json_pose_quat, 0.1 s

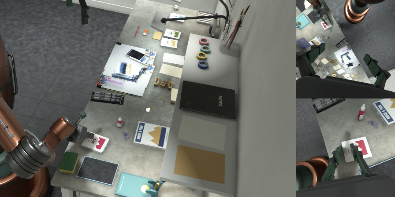R 416 -334 57, 50 27 -83, 59 -80 10, 38. L 503 -96 569, 0 0 -100, 0 100 0, 138. Camera 37 -1219 1355, 44 53 -73, 83 -54 11
{"right": {"position": [0.416, -0.334, 0.057], "rotation": [0.045, -0.902, -0.315, -0.292], "gripper": 0.038}, "left": {"position": [0.503, -0.096, 0.569], "rotation": [0.001, 0.001, -1.000, 0.000], "gripper": 0.138}}

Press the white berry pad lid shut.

{"right": {"position": [0.406, -0.336, 0.113], "gripper": 0.049}, "left": {"position": [0.502, -0.095, 0.569]}}
